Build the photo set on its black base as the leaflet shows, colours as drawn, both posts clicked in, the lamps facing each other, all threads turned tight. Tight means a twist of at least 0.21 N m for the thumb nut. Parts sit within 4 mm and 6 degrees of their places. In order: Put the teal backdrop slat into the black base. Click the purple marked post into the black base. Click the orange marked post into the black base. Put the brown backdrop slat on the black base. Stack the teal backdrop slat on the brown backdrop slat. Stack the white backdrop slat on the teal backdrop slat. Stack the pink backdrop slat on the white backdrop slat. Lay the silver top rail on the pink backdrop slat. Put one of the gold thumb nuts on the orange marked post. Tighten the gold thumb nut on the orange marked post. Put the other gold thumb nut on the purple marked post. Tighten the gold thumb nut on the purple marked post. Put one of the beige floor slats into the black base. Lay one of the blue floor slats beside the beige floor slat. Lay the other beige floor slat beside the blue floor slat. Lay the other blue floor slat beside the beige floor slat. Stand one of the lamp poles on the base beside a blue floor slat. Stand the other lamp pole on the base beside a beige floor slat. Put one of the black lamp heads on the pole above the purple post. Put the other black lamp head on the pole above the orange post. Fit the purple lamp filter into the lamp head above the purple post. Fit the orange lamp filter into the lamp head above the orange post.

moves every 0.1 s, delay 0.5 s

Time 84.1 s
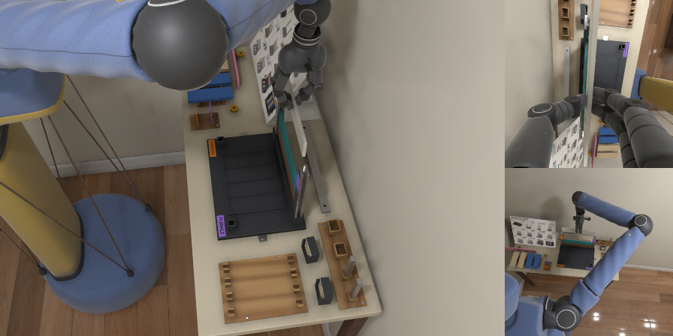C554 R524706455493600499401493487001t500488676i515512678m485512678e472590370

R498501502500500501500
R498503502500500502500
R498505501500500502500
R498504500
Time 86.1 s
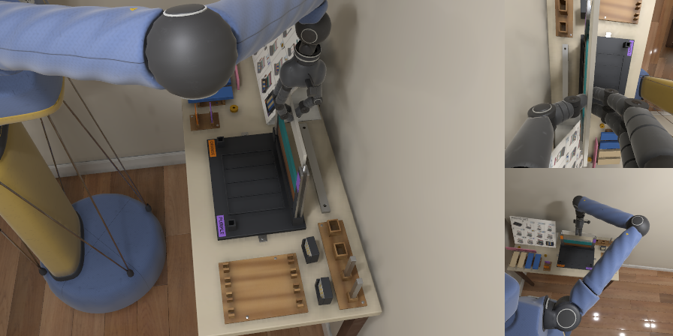C554 R525718455492600499401492487001t500488676i515512678m485512678e475595372

hold
hold
hold
R498503501
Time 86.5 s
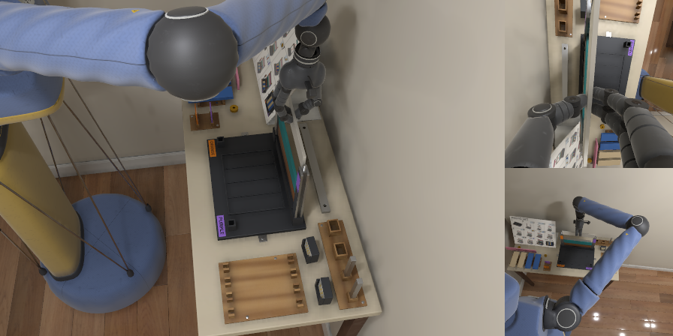C554 R525720455492600499401492487001t500488676i515512678m485512678e476596372

R498511501
R499519501
R499522501
R498523501
R498523501
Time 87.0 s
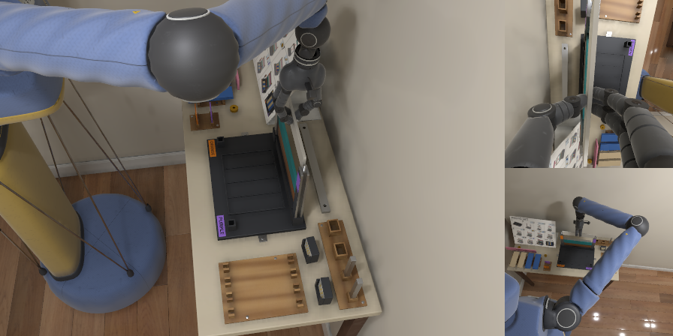C554 R525721455492600499401492487001t500488676i515512678m485512678e476597372

R498523501
R498523501
R498521501
R499517501500500500500
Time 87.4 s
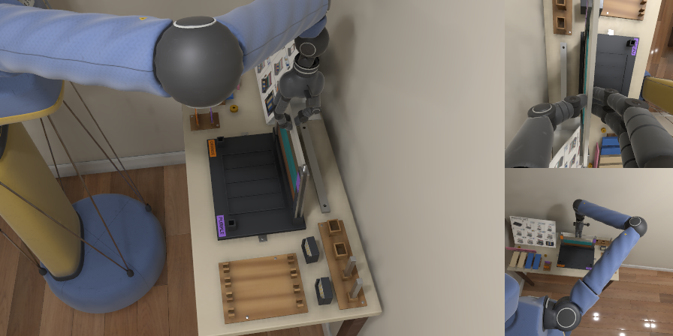C554 R525728455491600499401491487001t500488676i515512678m485512678e478601373

R499510501
R498503501
hold
hold
